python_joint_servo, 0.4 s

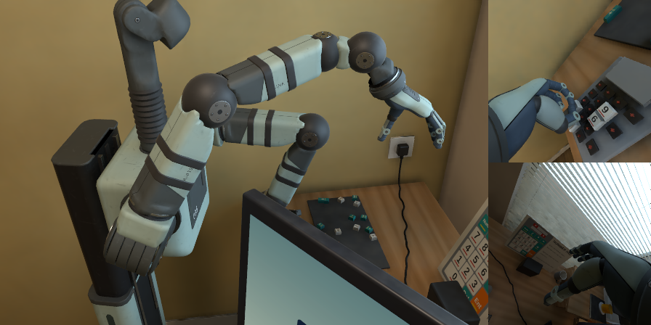R joints 155 -15 32 59 38 -54 -4, 561 13 565, 0 0 -100, 100 0 0, 81, tips 13 -10 103, 18 89 104, 3 90 105, -11 90 102. L joints 95 -1 5 126 41 14 124, 241 332 25, 2 0 -100, 27 -96 0, 0, tips 15 -33 89, 18 -40 90, 5 -37 59, -9 -34 53. Torso joints 736. Base. Camera 402 -822 1065, -16 81 -56, 99 16 -6
right.servo_j([2.712, -0.263, 0.561, 1.036, 0.666, -0.940, -0.066])
right.gripper.move(0.081)
right.move_thumb(0.013, -0.010, 0.103)
right.move_index(0.018, 0.089, 0.104)
right.move_middle(0.003, 0.090, 0.105)
right.move_ring(-0.011, 0.090, 0.102)
left.servo_j([1.661, -0.017, 0.080, 2.197, 0.717, 0.248, 2.165])
left.gripper.move(0.000)
left.move_thumb(0.015, -0.033, 0.089)
left.move_index(0.018, -0.040, 0.090)
left.move_middle(0.005, -0.037, 0.059)
left.move_ring(-0.009, -0.034, 0.053)
torso.move(0.736)
base.move(0.000, 0.000, 0.000)

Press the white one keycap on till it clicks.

right.servo_j([2.710, -0.266, 0.557, 1.028, 0.665, -0.946, -0.067])
left.servo_j([1.674, -0.013, 0.080, 2.204, 0.710, 0.249, 2.158])
left.move_thumb(0.015, -0.038, 0.088)
left.move_index(0.017, -0.036, 0.088)
left.move_middle(0.005, -0.037, 0.055)
left.move_ring(-0.009, -0.034, 0.050)
